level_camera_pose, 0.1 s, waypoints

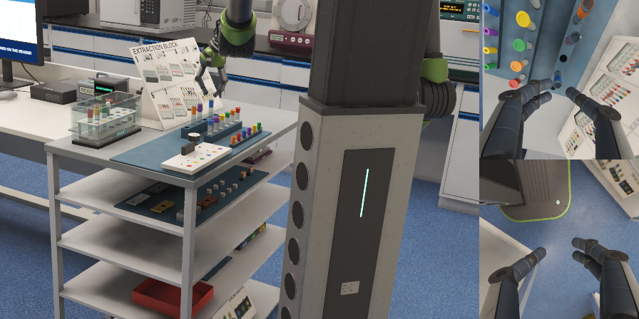R 411 722 1535, 0 100 0, -32 0 95, 39, tips 0 -29 145, 12 28 147, -12 28 147. L -71 441 1947, 0 100 0, -98 0 21, 20, tips 0 19 146, 12 -18 147, -12 -18 147. Base. Camera 1435, 2 33 94, 100 -7 0
R603681634500600500468500595039t500500500i500500500m500500500 L482610737500600500402500521020t500500500i500500500m500500500 B500500500

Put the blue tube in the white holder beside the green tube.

R603681634500600500468499595040 L483613736500600500402500521020t500499500m500499500 B500501500
